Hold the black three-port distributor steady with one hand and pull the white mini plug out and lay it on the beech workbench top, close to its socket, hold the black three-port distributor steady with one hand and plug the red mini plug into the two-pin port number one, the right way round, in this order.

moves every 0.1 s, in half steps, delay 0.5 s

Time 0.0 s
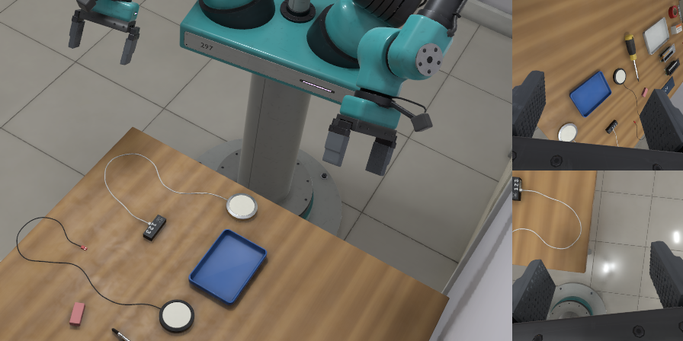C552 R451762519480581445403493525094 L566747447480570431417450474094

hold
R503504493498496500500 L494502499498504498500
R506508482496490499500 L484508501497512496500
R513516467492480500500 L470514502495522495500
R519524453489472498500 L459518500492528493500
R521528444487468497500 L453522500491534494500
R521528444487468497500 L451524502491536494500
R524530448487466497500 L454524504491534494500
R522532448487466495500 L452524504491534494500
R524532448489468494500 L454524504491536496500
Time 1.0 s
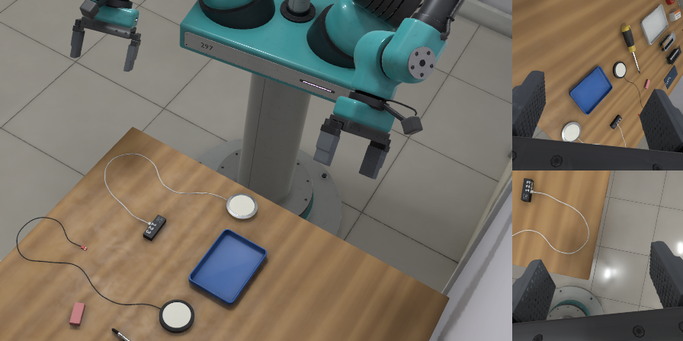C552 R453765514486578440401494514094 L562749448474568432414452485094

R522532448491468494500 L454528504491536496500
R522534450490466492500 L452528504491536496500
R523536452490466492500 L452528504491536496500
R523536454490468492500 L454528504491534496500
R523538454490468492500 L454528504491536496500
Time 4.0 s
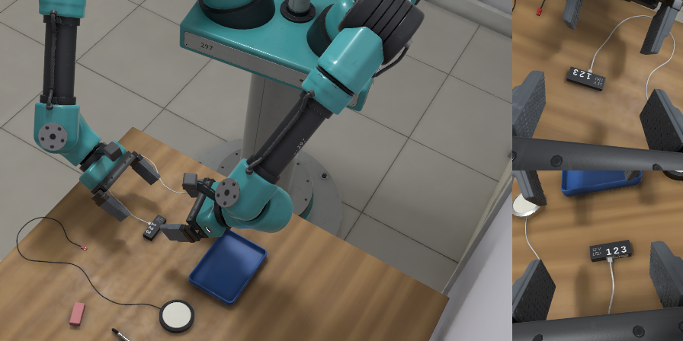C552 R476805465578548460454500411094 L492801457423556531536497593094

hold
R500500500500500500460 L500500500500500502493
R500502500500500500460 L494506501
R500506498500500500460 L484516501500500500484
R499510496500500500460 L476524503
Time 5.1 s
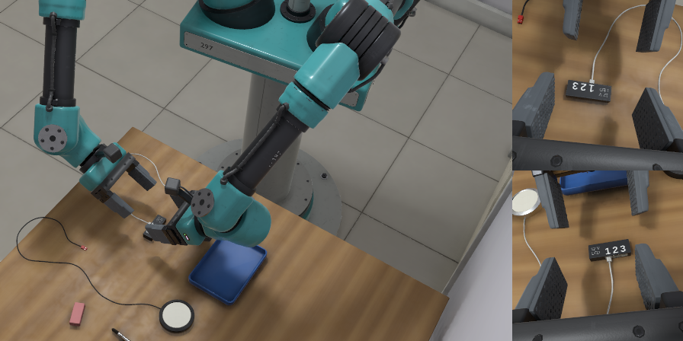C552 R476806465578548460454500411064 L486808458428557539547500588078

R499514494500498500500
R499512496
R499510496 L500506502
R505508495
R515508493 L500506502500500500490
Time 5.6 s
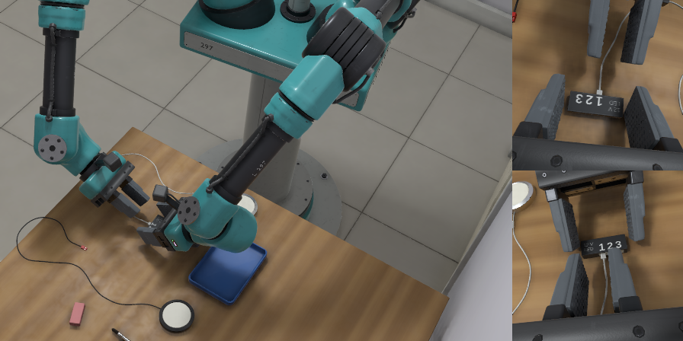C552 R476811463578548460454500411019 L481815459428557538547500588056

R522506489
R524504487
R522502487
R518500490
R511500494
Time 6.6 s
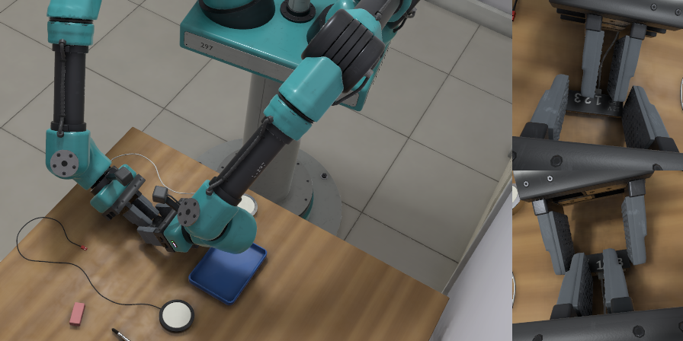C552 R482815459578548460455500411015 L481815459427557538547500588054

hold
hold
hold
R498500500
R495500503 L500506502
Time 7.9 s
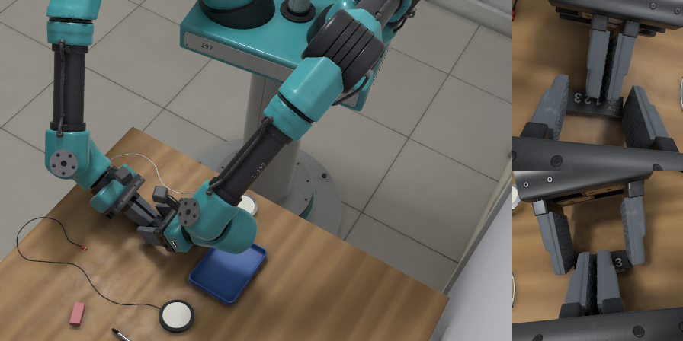C552 R481814460578548460455500411005 L481815459427557538547500588054

R501508506
hold
hold
R500498500
R495488495
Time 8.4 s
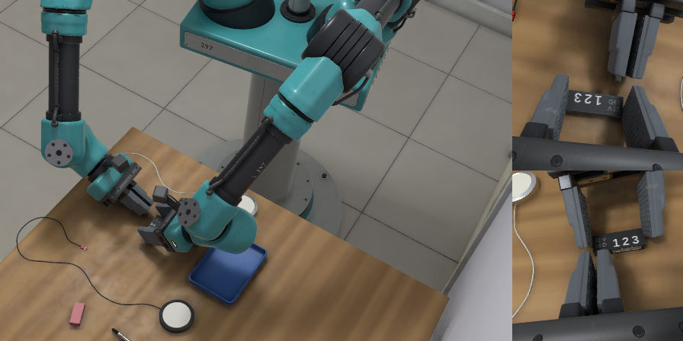C552 R479815467578548460455500411005 L481815459427557538547500588054

R485478489500498500506
R466484474
R449494460500498500511
R439500454500496500500
R437500452500496500505
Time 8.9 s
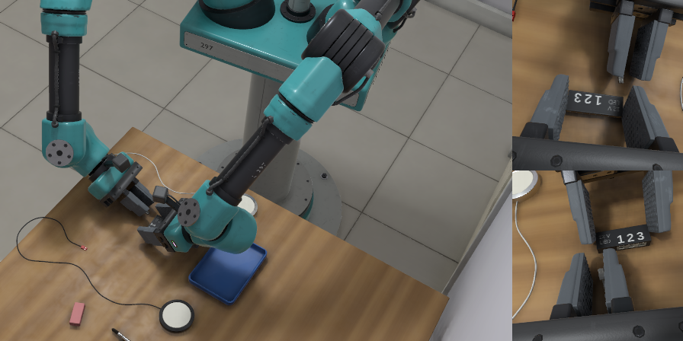C552 R479815468578548460454500411015 L481815459427557538547500588054

R437502452500496500500
R437500452500498500505
R437500452500498500500
R443502455500498500500
R457506462500498500500
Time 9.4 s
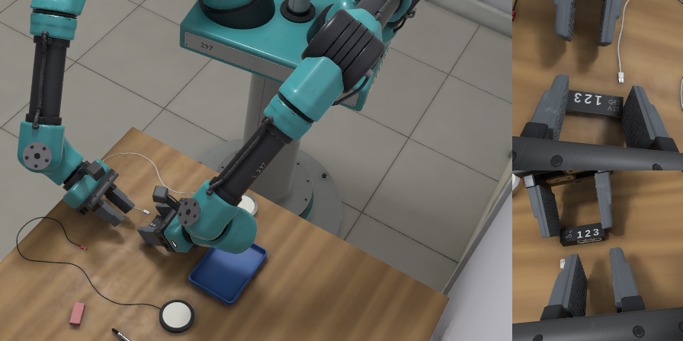C552 R467812458579548463457500410030 L481815459427557538547500588054

R474508473
R489504486498500500500
R497502496498500500503
hold
hold
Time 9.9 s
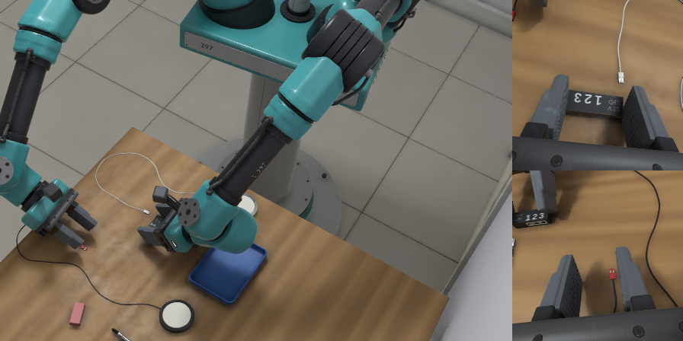C552 R451813446580549465460501408036 L481815459427557538547500588054

hold
hold
R502500502500498500489
R505502503500498500481
R507504503500498500500
R506504501500498500491
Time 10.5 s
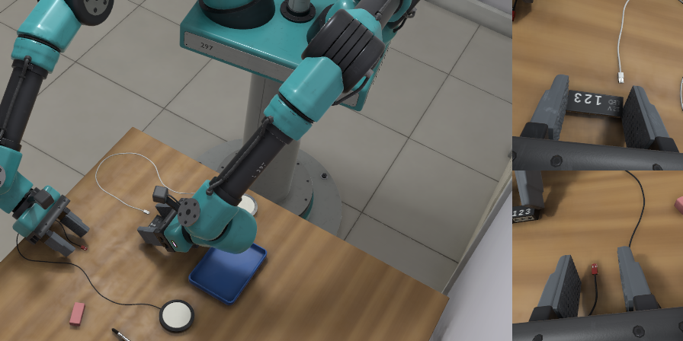C552 R448813443580548465460500408039 L481815459427557538547500588054

R510508500
R512512499
R510508498
hold
R500500500
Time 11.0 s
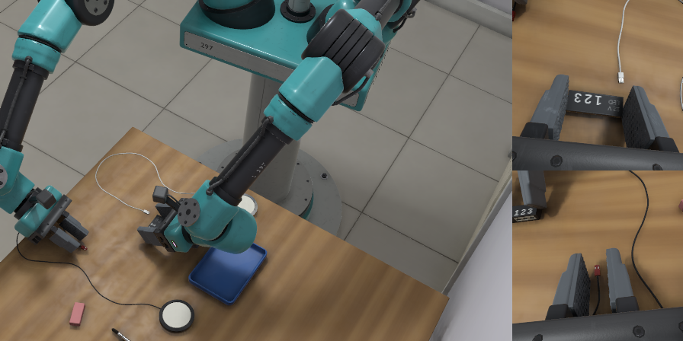C552 R449814444581548466461500408016 L481815459427557538547500588054

hold
R500500500500500500485
hold
hold
hold
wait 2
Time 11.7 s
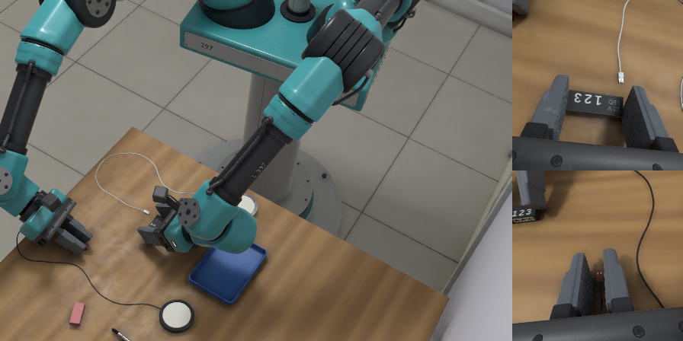C552 R451815444581548466462500408015 L481815459427557538547500588054

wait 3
R503490504
R510480510
R527484521500502500500
R545498529500504500500
R555504536500506500500
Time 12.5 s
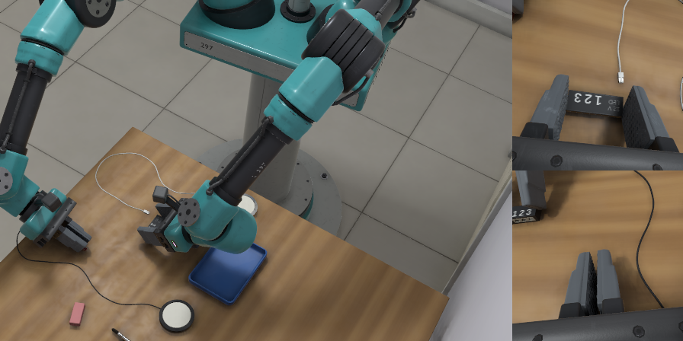C552 R451815444581548466462500408005 L481815459427557538547500588054

R557504537500506500500
R555504537502506500500
R555504536502504500500
R548504533500504500500
R538504527
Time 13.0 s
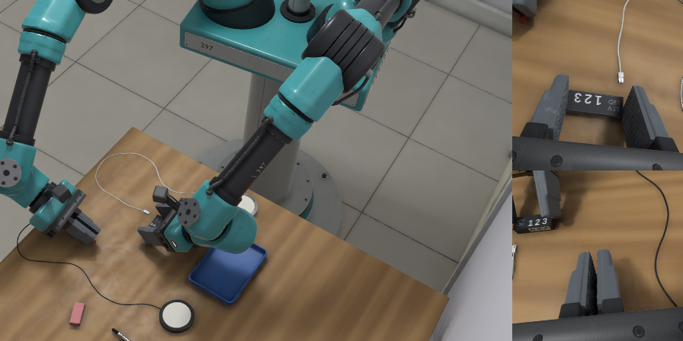C552 R457813448580548465460500408005 L481815459427557538547500588054

R521502514500502500500
R507500505
hold
hold
R511500504500496500500
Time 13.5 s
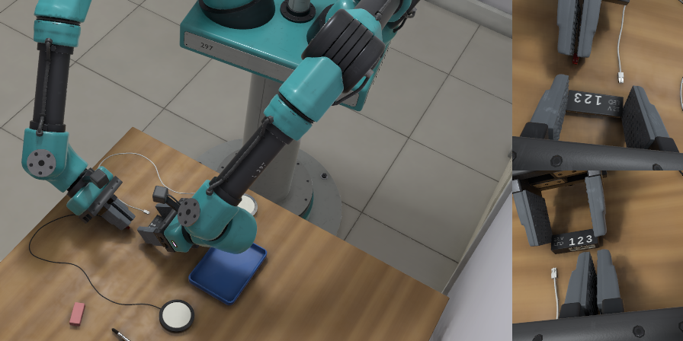C552 R472814458578548461455500411005 L481815459427557538547500588054

R522502508500492500500
R525502503
R522500497
R516500497
R509500496
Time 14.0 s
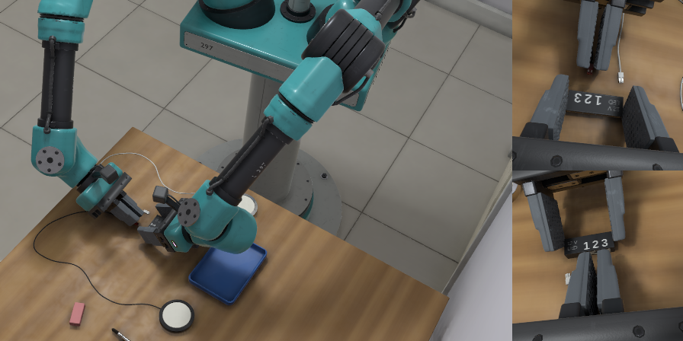C552 R475814460578548460455500411005 L481815459427557538547500588054

R505500497
R505500497 L498506502
R507500496 L496506503
R507500496
R509500496 L495506503
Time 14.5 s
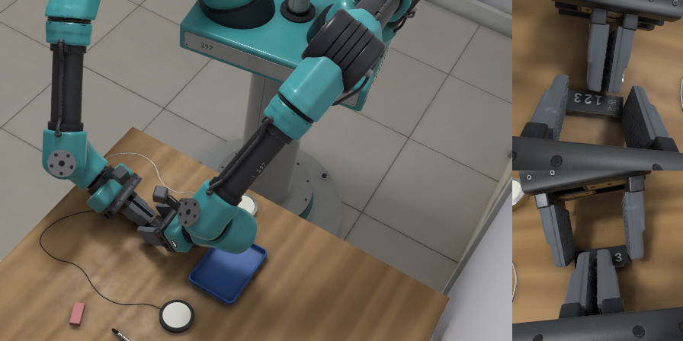C552 R480815460579548463457500409005 L481815459427557538547500588054

R511500494 L493506506
R513500493
R513500493 L491506506
hold
hold
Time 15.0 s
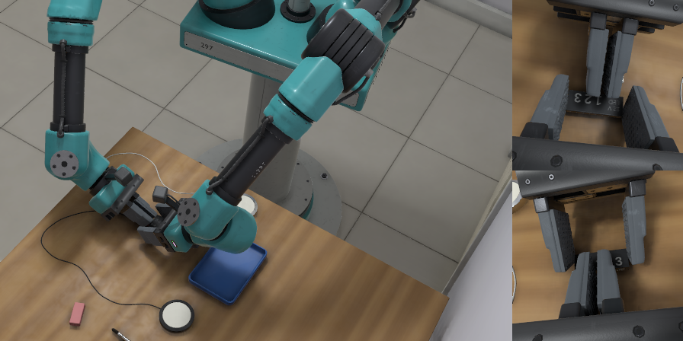C552 R481814459579549463457500410005 L481815459427557538547500588054

R506500499 L495506503
R502500500500498498500 L498506502
R500500500 L498506502500500500500
R496500503 L500506502
R498500502
R498500500500500500510
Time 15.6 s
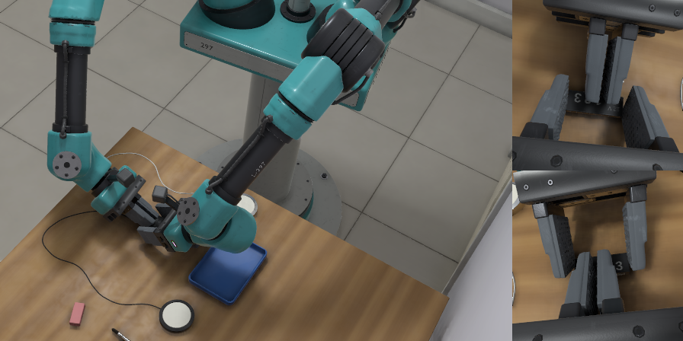C552 R482814459579549463457500410005 L481815459428557538547500588054

hold
hold
hold
hold
hold
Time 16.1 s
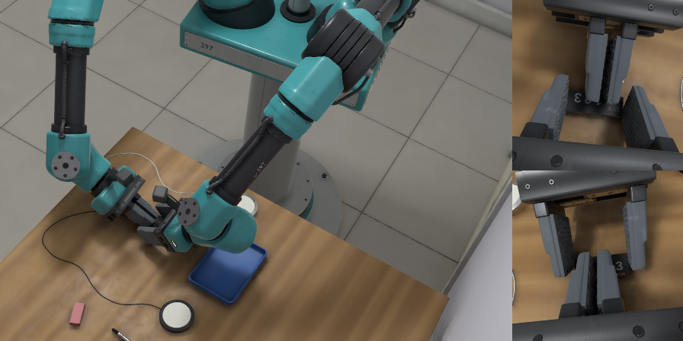C552 R482814459579548463458500409005 L481815459427557538547500588054

R493490504500504500500 L500506500500500500526
R483478508500506500507
R476468511
R472464514500502500518 L500498500
R467458517 L504484499
R461452520500500500514 L509468496500498500500
R461448520 L518456490
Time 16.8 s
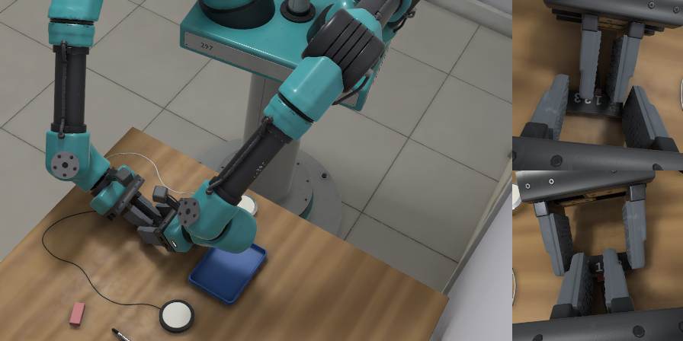C552 R481814459579548462457500410015 L481815459427557538547500588054

R463454518500500500507 L529450484
R470464514 L543442479
R480476510 L548438476
R491486506 L541446479
L528462486
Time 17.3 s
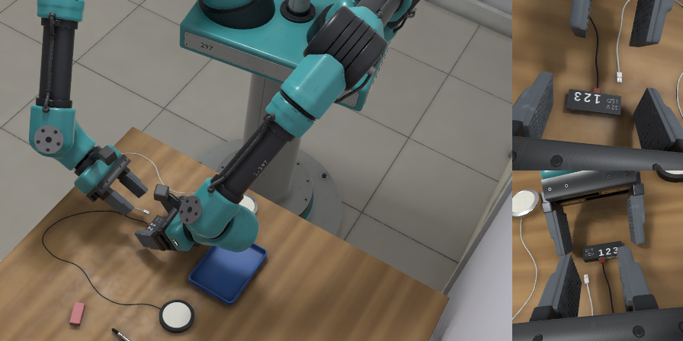C552 R473803463578548461455500411043 L482813459427557538546500589080

L515482493
L505494497
hold
hold
hold
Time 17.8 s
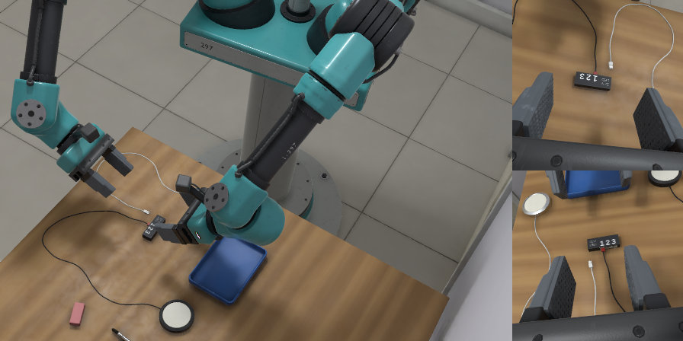C552 R466794467578548460455500411050 L492798453427557537546500589080

hold
hold
hold
hold
hold
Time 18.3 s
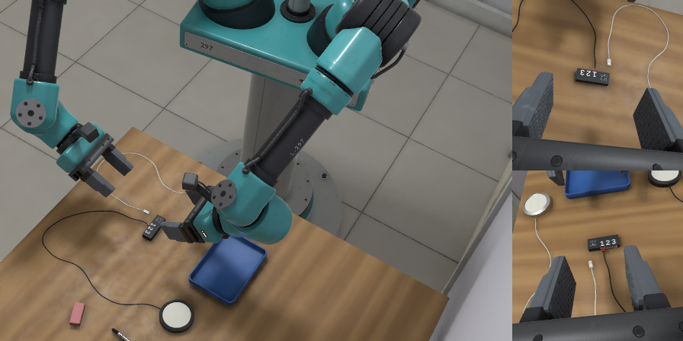C552 R466794467578548461455500411050 L494796453427557538546500589080

hold
hold
hold
hold
hold
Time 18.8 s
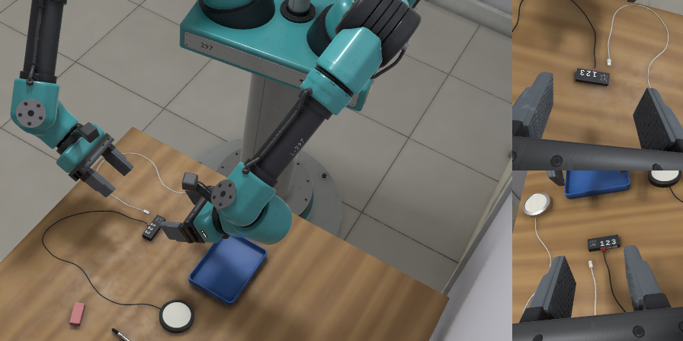C552 R466794467578548461455500411050 L494796453427557538546500589080

done
